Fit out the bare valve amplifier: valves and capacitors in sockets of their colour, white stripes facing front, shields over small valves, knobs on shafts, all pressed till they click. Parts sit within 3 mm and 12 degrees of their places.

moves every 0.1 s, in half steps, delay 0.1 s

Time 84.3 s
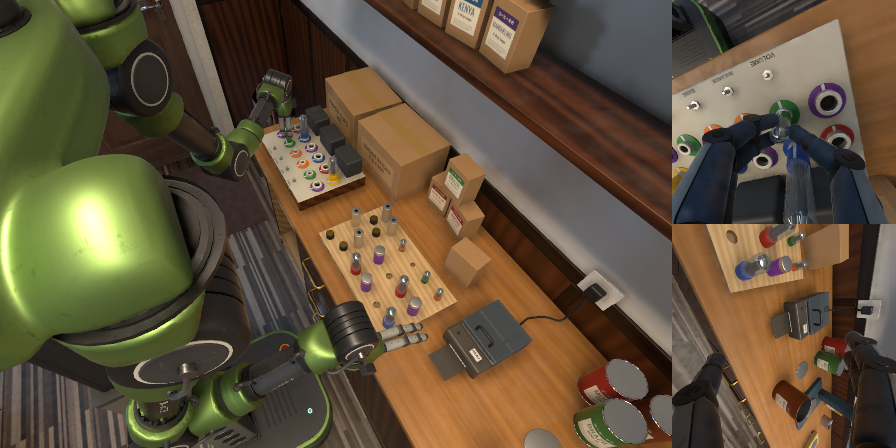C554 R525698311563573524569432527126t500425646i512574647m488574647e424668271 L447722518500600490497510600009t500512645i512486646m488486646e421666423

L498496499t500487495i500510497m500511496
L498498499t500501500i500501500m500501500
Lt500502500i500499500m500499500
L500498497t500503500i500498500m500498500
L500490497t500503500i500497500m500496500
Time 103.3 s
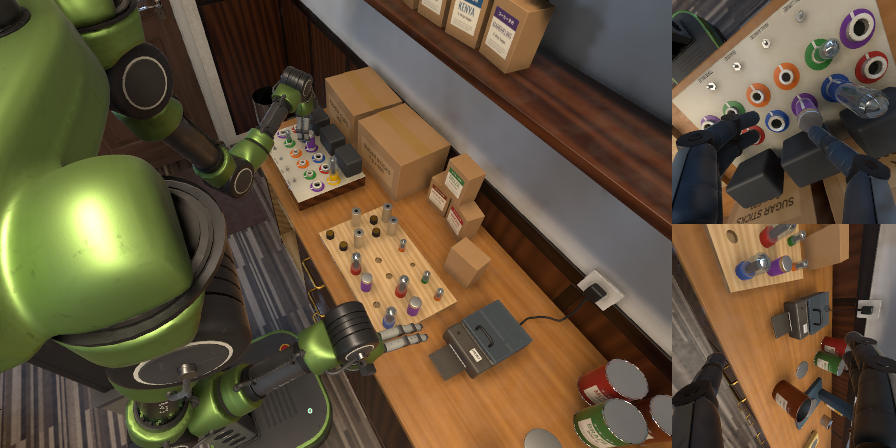C554 R525698311563573524569432527126t500425646i512574647m488574647e424668271 L467709497499600495520505598053t500536646i512465646m488465647e423671409

L513500367499522502500
L521502367499524502500
L530504366499524502500
L536504368498526499500
L537504369498526499500
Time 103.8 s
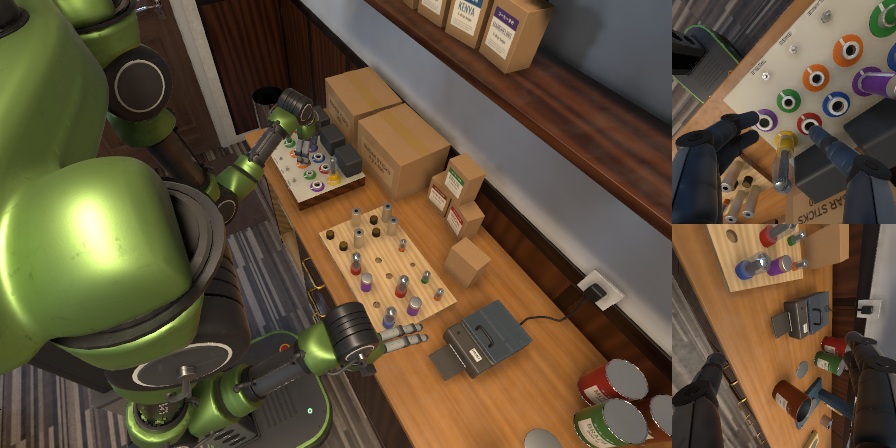C554 R525698311563573524569432526126t500425646i512574647m488574647e424668271 L472710468497600495537505593054t500536645i512465646m488465647e414675390

L539504370498528499500
L542504370498528499500
L542502370498528499500
L542504370497530500500
L542504370497530500500
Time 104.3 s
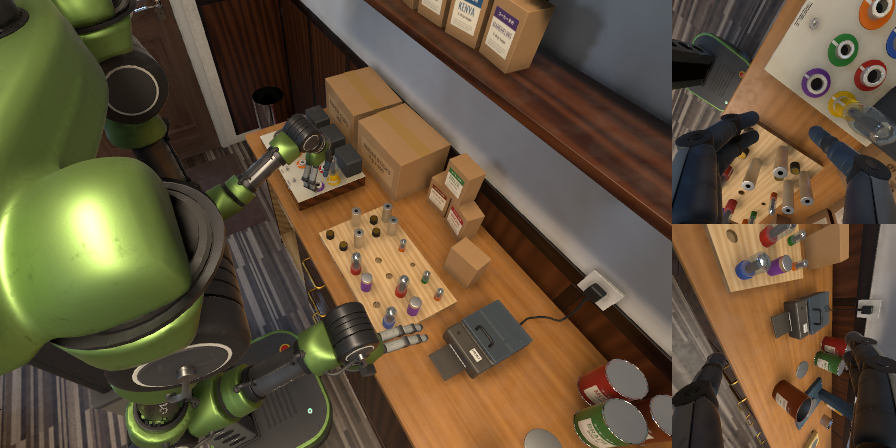C554 R525698311563573524569432526126t500425646i512574647m488574647e424668271 L481710440496600496556505583054t500536645i512465646m488465647e405676381

L542504370497530500500
L542504370498528499500
L543504371498528499500
L543504371498528499500
L545504372498528499500
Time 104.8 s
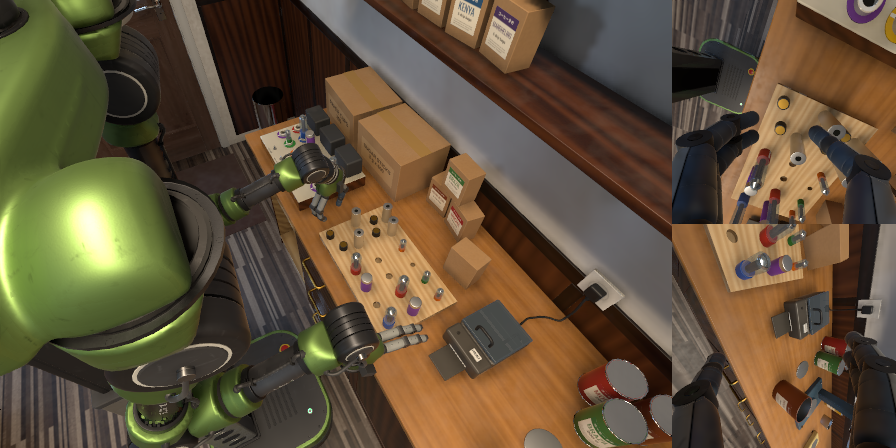C554 R525698311563573524569432526126t500425646i512574647m488574647e424668271 L491711412495600497572506569054t500536645i512465646m488465647e399675381

L546504371497526500500
L552504373497524500500
L558504375496522499500
L566504384498520499500
L573506395498518499500
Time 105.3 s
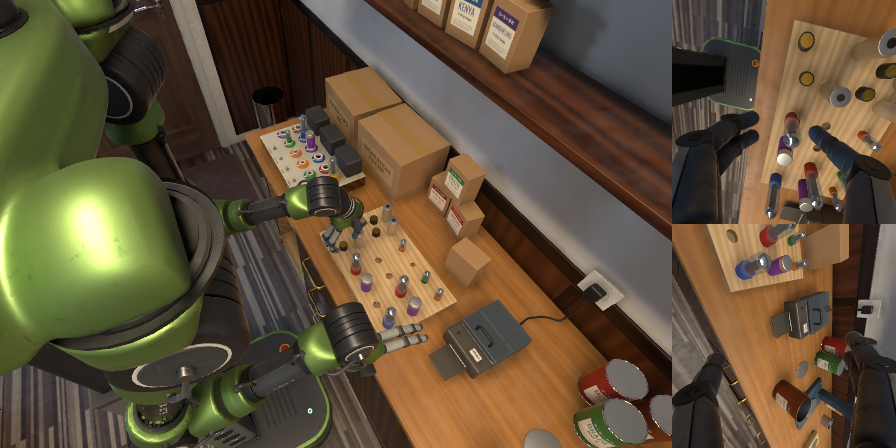C554 R525698311563573524569432526126t500425646i512574647m488574647e424668271 L504712383495600498584506554054t500536645i512465646m488465647e407676384

L572512412498516499500
L563524430498512499500
L544538454497510500500
L527548473
L513546487
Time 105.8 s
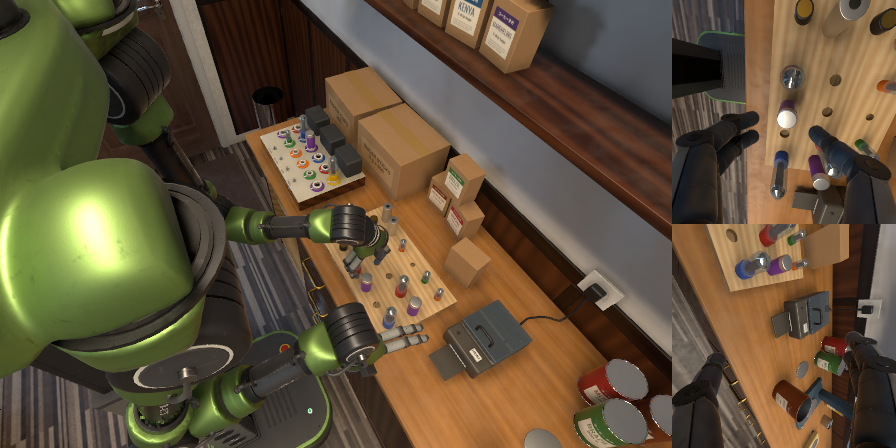C554 R525699311563574525569432526126t500425646i512574647m488574647e424668271 L515719371494600498588507547054t500536645i512465646m488465647e419675381

L502538494
L498522499500500497500
L497510500
hold
hold
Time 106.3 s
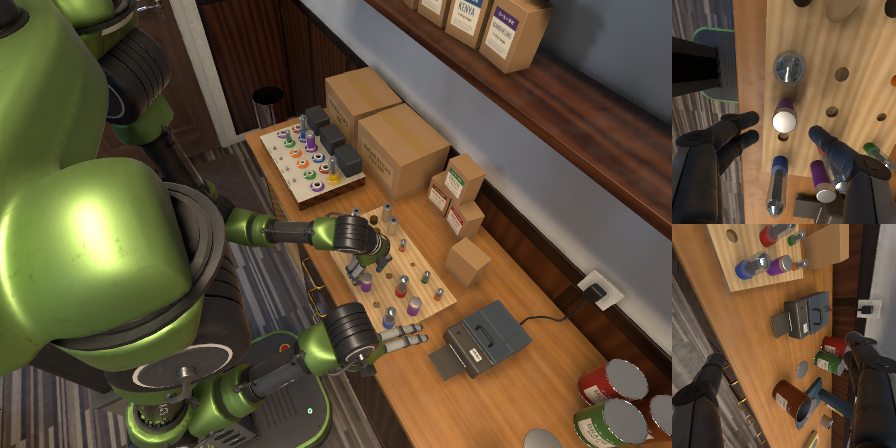C554 R525698311563573525569432526126t500425646i512574647m488574647e424668271 L515724371495600497588506547054t500536645i512465646m488465647e419675381

hold
hold
L497500500
L496500502
hold
L499500502
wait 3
L497506500t500496500i500504500m500504500
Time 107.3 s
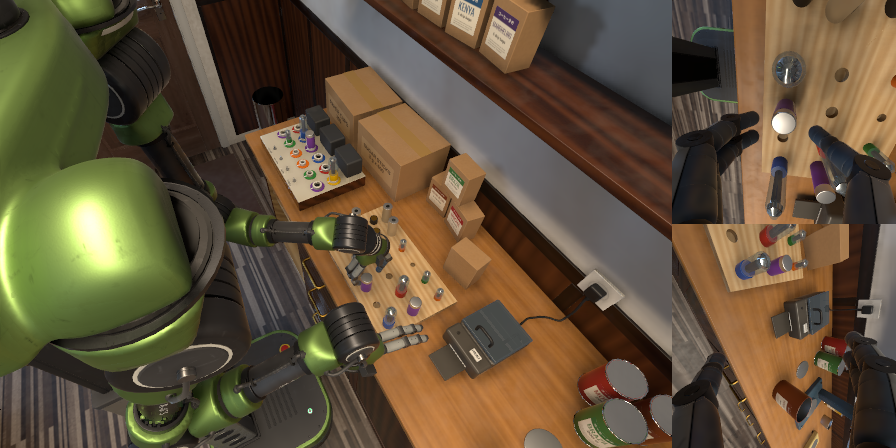C554 R525699311563573525569432526126t500425646i512574647m488574647e424668271 L515724371495600497588506547054t500536645i512465646m488465647e418675381

L497514500t500495500m500505500
L499524502t500495500i500505500m500505500
L499528502t500495500i500504500m500505500
L500528500t500495500i500504500m500505500
L498524499t500495500i500504500m500505500
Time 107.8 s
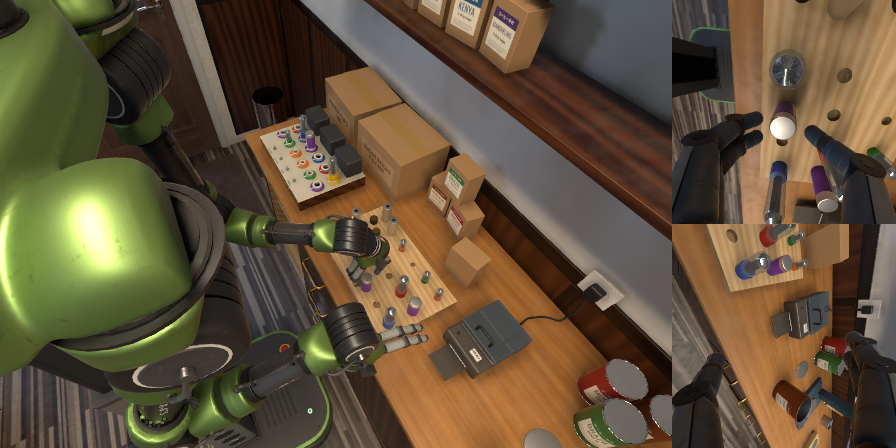C554 R525698311563573525569432526126t500425646i512574647m488574647e424668271 L515728371495600497588506546042t500530646i512470646m488471647e418675382

L498516499t500495500i500504500m500505500
Lt500495500i500504500m500505500
L497502500t500495500i500504500m500505500
Lt500495500i500504500m500505500
Lt500495500i500504500m500505500
